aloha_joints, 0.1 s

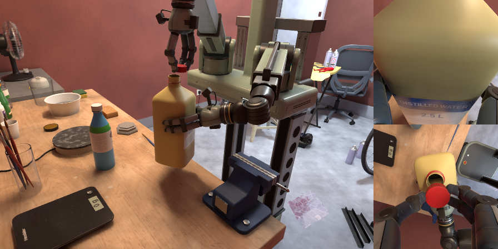R joints -37 114 266 -4 -114 -166, 562 195 376, 4 -5 -100, -93 -36 -2, 30, tips 0 -22 145, 12 25 146, -12 25 146. L joints 29 81 40 75 -87 -8, 564 189 212, 48 -84 -26, -87 -50 0, 105, tips 0 62 146, 12 -60 147, -12 -60 147. Torso joints 715. Camera 982 761 529, -56 -71 -43, -79 62 1
[0.511, 1.421, 0.040, 1.311, -1.522, -0.142, 0.83, 0.000, 0.062, 0.146, 0.012, -0.060, 0.147, -0.012, -0.060, 0.147, -0.644, 1.984, 0.266, -0.068, -1.983, -2.891, 0.24, 0.000, -0.022, 0.145, 0.012, 0.025, 0.146, -0.012, 0.025, 0.146, 0.715]

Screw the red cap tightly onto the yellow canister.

[0.511, 1.421, 0.040, 1.312, -1.522, -0.142, 0.71, 0.000, 0.037, 0.148, 0.012, -0.038, 0.148, -0.012, -0.038, 0.148, -0.689, 1.961, 0.259, -0.240, -1.968, -2.893, 0.12, 0.000, -0.001, 0.136, 0.012, 0.007, 0.140, -0.012, 0.007, 0.140, 0.715]
